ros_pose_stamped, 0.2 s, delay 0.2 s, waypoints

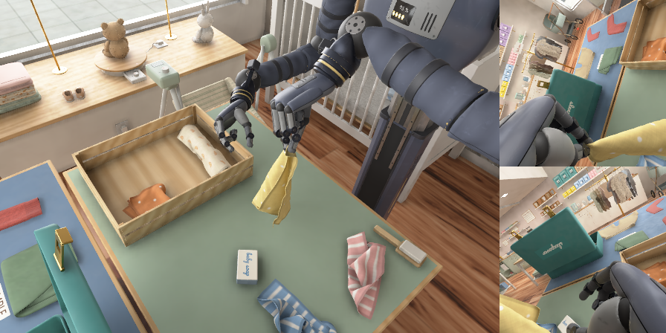R 462 -163 1010, 27 90 -33, 96 -27 6, 21, tips 15 22 124, 15 72 126, 7 44 74, -10 40 66, -21 39 60. L 497 21 1164, 27 31 -91, -85 53 -7, 0, tips 9 -42 124, 18 -48 125, 6 -45 63, -10 -43 56, -22 -42 51. Base. Camera 872 329 1604, -46 -51 -72, -76 65 3
right_pose: {position: {x: 0.4621, y: -0.1634, z: 1.0105}, orientation: {x: -0.639, y: -0.507, z: -0.476, w: 0.330}}
right_gripper: {position: 0.0209}
right_thumb: {thumb_x: 0.0149, thumb_y: 0.0218, thumb_z: 0.1241}
right_index: {index_x: 0.0150, index_y: 0.0718, index_z: 0.1256}
right_middle: {middle_x: 0.0066, middle_y: 0.0436, middle_z: 0.0739}
right_ring: {ring_x: -0.0099, ring_y: 0.0403, ring_z: 0.0658}
right_little: {little_x: -0.0213, little_y: 0.0392, little_z: 0.0597}
left_pose: {position: {x: 0.4971, y: 0.0210, z: 1.1644}, orientation: {x: -0.479, y: 0.853, z: 0.072, w: 0.196}}
left_gripper: {position: 0.0000}
left_thumb: {thumb_x: 0.0094, thumb_y: -0.0424, thumb_z: 0.1241}
left_index: {index_x: 0.0178, index_y: -0.0484, index_z: 0.1248}
left_middle: {middle_x: 0.0064, middle_y: -0.0451, middle_z: 0.0626}
left_ring: {ring_x: -0.0100, ring_y: -0.0429, ring_z: 0.0558}
left_little: {little_x: -0.0219, little_y: -0.0417, little_z: 0.0507}
base: {forward: 0.0000, left: 0.0000, turn_left: 0.000}

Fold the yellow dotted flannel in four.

right_pose: {position: {x: 0.4619, y: -0.1635, z: 1.0108}, orientation: {x: -0.638, y: -0.507, z: -0.476, w: 0.330}}
right_gripper: {position: 0.0212}
right_thumb: {thumb_x: 0.0148, thumb_y: 0.0219, thumb_z: 0.1241}
right_index: {index_x: 0.0148, index_y: 0.0718, index_z: 0.1255}
right_middle: {middle_x: 0.0066, middle_y: 0.0439, middle_z: 0.0733}
right_ring: {ring_x: -0.0100, ring_y: 0.0400, ring_z: 0.0646}
right_little: {little_x: -0.0211, little_y: 0.0390, little_z: 0.0597}
left_pose: {position: {x: 0.4974, y: 0.0214, z: 1.1644}, orientation: {x: -0.480, y: 0.854, z: 0.070, w: 0.190}}
left_gripper: {position: 0.0007}
left_thumb: {thumb_x: 0.0175, thumb_y: -0.0643, thumb_z: 0.1154}
left_index: {index_x: 0.0207, index_y: -0.0281, index_z: 0.1152}
left_middle: {middle_x: 0.0065, middle_y: -0.0447, middle_z: 0.0628}
left_ring: {ring_x: -0.0100, ring_y: -0.0425, ring_z: 0.0558}
left_little: {little_x: -0.0213, little_y: -0.0413, little_z: 0.0513}
base: {forward: -0.0002, left: 0.0000, turn_left: 0.001}
